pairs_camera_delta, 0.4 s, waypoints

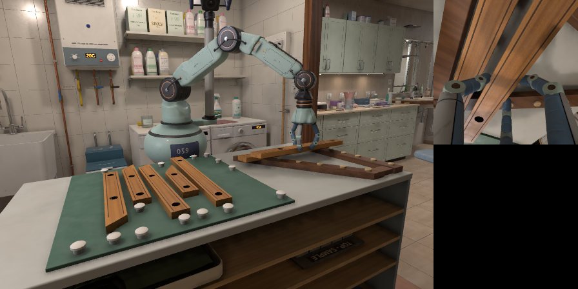R 342 4 988, 3 98 21, 43 18 -88, 53, tips 0 -37 147, 27 19 147, -28 19 147. Base. Camera 294, -3 -98 -21

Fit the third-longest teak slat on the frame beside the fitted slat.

position x=-2 y=+11 z=+0 rotation rx=+0.5 ry=-0.5 rz=-0.1 grip=-15 thumb thumb_x=+0 thumb_y=+24 thumb_z=-9 index index_x=-6 index_y=-16 index_z=-4 middle middle_x=+7 middle_y=-17 middle_z=-5 | base forward=+0 left=+0 turn_left=+0.0
